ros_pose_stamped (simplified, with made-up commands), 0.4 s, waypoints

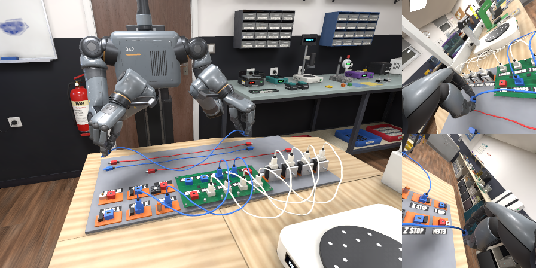R 549 -131 127, 8 -24 -97, 85 -49 19, 0, tips 14 34 123, 24 57 124, 6 45 63, -14 43 56. L 488 324 127, 8 19 -98, -69 -70 -19, 1, tips 15 -33 123, 24 -57 125, 6 -45 63, -14 -43 56. Base. Camera 1190 36 444, -90 17 -41, 19 98 -1
right_pose: {position: {x: 0.5485, y: -0.1310, z: 0.1275}, orientation: {x: 0.864, y: 0.487, z: -0.024, w: 0.124}}
right_gripper: {position: 0.0004}
right_thumb: {thumb_x: 0.0138, thumb_y: 0.0344, thumb_z: 0.1229}
right_index: {index_x: 0.0244, index_y: 0.0574, index_z: 0.1243}
right_middle: {middle_x: 0.0056, middle_y: 0.0452, middle_z: 0.0630}
right_ring: {ring_x: -0.0136, ring_y: 0.0427, ring_z: 0.0562}
left_pose: {position: {x: 0.4878, y: 0.3242, z: 0.1268}, orientation: {x: -0.921, y: 0.375, z: 0.000, w: 0.102}}
left_gripper: {position: 0.0009}
left_thumb: {thumb_x: 0.0145, thumb_y: -0.0333, thumb_z: 0.1231}
left_index: {index_x: 0.0243, index_y: -0.0566, index_z: 0.1248}
left_middle: {middle_x: 0.0056, middle_y: -0.0448, middle_z: 0.0635}
left_ring: {ring_x: -0.0136, ring_y: -0.0434, ring_z: 0.0560}
base: {forward: 0.0000, left: 0.0000, turn_left: 0.000}

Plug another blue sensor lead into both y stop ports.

right_pose: {position: {x: 0.5927, y: -0.1520, z: 0.1455}, orientation: {x: 0.912, y: 0.400, z: 0.088, w: 0.016}}
right_gripper: {position: 0.0000}
right_thumb: {thumb_x: 0.0171, thumb_y: 0.0452, thumb_z: 0.1199}
right_index: {index_x: 0.0234, index_y: 0.0470, index_z: 0.1202}
right_middle: {middle_x: 0.0056, middle_y: 0.0452, middle_z: 0.0629}
right_ring: {ring_x: -0.0134, ring_y: 0.0423, ring_z: 0.0567}
left_pose: {position: {x: 0.5146, y: 0.2734, z: 0.1357}, orientation: {x: -0.961, y: 0.238, z: -0.140, w: 0.017}}
left_gripper: {position: 0.0004}
left_thumb: {thumb_x: 0.0182, thumb_y: -0.0444, thumb_z: 0.1193}
left_index: {index_x: 0.0234, index_y: -0.0448, index_z: 0.1200}
left_middle: {middle_x: 0.0056, middle_y: -0.0443, middle_z: 0.0636}
left_ring: {ring_x: -0.0134, ring_y: -0.0428, ring_z: 0.0563}
